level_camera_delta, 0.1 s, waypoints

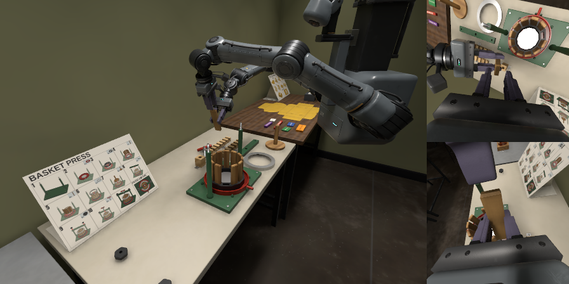R 3 352 964, -39 61 -69, -87 0 49, 29. L -13 264 933, 19 92 34, -45 38 -81, 30. Base. Camera 664, -1 44 90, 100 2 0

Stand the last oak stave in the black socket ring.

R500500500500500500472 L500500500500501500500 B500500501
